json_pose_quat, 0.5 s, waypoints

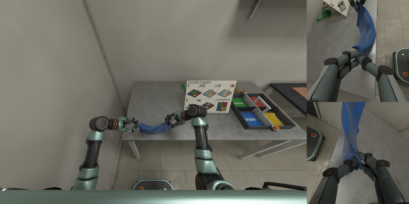R 494 -100 974, 22 55 -81, 86 28 42, 0, tips 0 -8 147, 12 5 148, -12 3 148. L 456 111 995, 35 -63 -70, -92 -8 -38, 0, tips 0 6 145, 12 -5 146, -12 -4 147. Base. Head 0 49. Camera 131 0 1595, 66 0 -75, 0 -100 0
{"right": {"position": [0.494, -0.100, 0.974], "rotation": [0.059, -0.516, -0.799, -0.303], "gripper": 0.000, "thumb": [0.000, -0.008, 0.147], "index": [0.012, 0.005, 0.148], "middle": [-0.012, 0.003, 0.148]}, "left": {"position": [0.456, 0.111, 0.995], "rotation": [0.096, 0.631, -0.671, 0.377], "gripper": 0.000, "thumb": [0.000, 0.006, 0.145], "index": [0.012, -0.005, 0.146], "middle": [-0.012, -0.004, 0.147]}, "base": [0.000, 0.000, 0.000], "head": [0.000, 0.849]}

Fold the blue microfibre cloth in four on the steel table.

{"right": {"position": [0.439, -0.110, 1.016], "rotation": [0.105, -0.584, -0.741, -0.314], "thumb": [0.000, 0.017, 0.133], "index": [0.012, -0.016, 0.138], "middle": [-0.012, -0.016, 0.137]}, "left": {"position": [0.429, 0.112, 1.049], "rotation": [0.132, 0.657, -0.667, 0.326], "thumb": [0.000, -0.016, 0.133], "index": [0.012, 0.011, 0.139], "middle": [-0.012, 0.014, 0.138]}}
